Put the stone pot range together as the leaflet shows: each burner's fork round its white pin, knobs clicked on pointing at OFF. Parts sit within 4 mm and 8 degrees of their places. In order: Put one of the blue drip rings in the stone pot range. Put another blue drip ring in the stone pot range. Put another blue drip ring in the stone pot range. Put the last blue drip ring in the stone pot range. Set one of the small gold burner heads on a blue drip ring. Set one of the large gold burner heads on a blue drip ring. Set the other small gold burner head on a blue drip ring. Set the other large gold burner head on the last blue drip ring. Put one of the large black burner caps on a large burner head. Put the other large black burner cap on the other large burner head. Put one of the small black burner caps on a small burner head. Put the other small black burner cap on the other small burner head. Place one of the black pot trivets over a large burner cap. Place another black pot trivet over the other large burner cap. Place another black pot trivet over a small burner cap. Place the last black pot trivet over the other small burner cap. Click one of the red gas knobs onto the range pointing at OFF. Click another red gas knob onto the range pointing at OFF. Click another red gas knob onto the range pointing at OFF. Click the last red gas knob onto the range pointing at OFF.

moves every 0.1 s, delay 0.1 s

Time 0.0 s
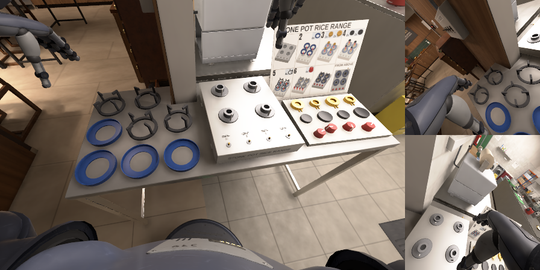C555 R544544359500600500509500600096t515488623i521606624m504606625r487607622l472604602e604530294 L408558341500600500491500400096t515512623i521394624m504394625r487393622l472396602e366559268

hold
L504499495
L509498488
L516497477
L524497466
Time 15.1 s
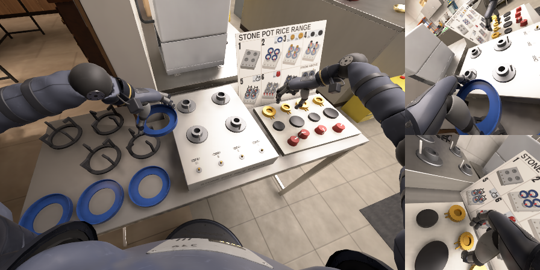C555 R590619374500600500415500553060t515510624i524585626m506585625r490540566l479539560e613570286 L464599337503600498440500420096t515524617i521384619m504384620r487390620l472395602e374559285

L531494542e534502537
L526495543e532501531
L521498541e530500526
L514504531e520502516
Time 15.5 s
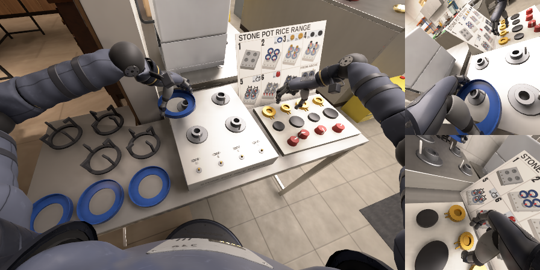C555 R590619374500600500415500553060t515510624i524585626m506585625r490540566l479539560e613570286 L478597355503600498440500420096t515524617i521384619m504384620r487390620l472395602e389560302

L508509519
L502507508
hold
L499500500
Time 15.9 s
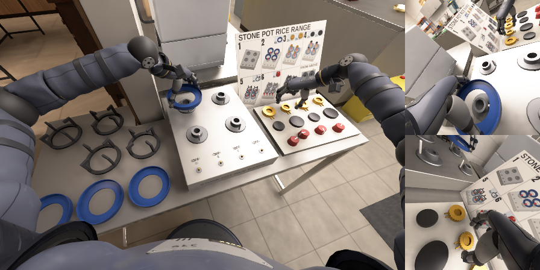C555 R590619374500600500415500553060t515510624i524585626m506585625r490540566l479539560e613570286 L482600364503600498440500420096t515524617i521384619m504384620r487390620l472395602e396561307

Lt497484505m501505501r502507502
hold
L501502499499500501500
L501505498498500503500
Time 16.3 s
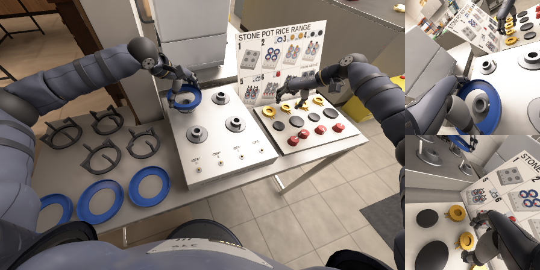C555 R590619374500600500415500553060t515510624i524585626m506585625r490540566l479539560e613570286 L482600364503600498440500420096t515524617i522384619m504384620r488390620l472395602e396561307

L502506497497500504500
L501507498497500504500
L501512499
L500516499
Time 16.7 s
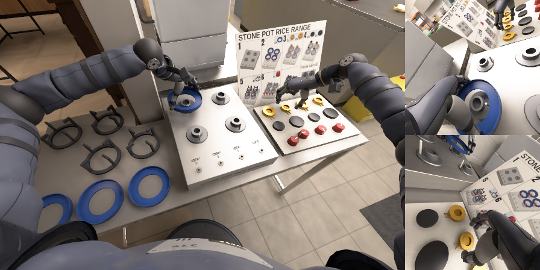C555 R590619374500600500415500553060t515510624i524585626m506585625r490540566l479539560e613570286 L482603364498600494440494420096t515524617i522384619m505384620r488390620l472395602e398561309

L500518499
L500518500t498484505m500505501r501508503
L500516500
L499513499
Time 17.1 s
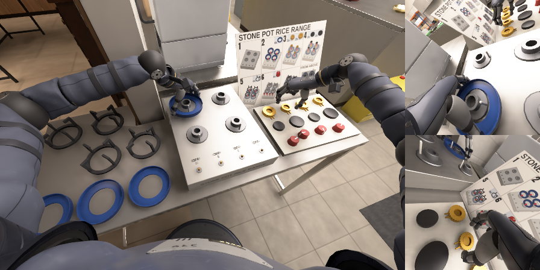C555 R590619374500600500415500553060t515510624i524585626m506585625r490540566l479539560e613570286 L483610364498600495440495420096t515524617i521384618m504384620r488389620l472395602e398565309

L499514499i499516506r501510503
L499515500
hold
hold
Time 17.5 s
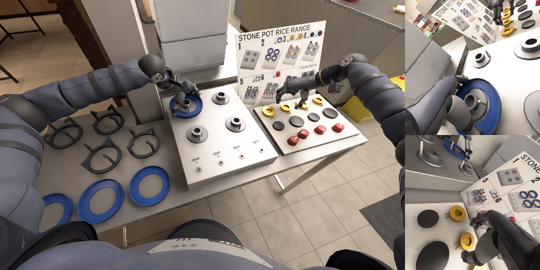C555 R590619375500600500415500553060t515510624i524585626m506585625r490540566l479539560e613570287 L483611364499600497440497420096t515524617i521383618m504384620r488389620l472395602e398566308

hold
L499501500
L500492500
L500483500
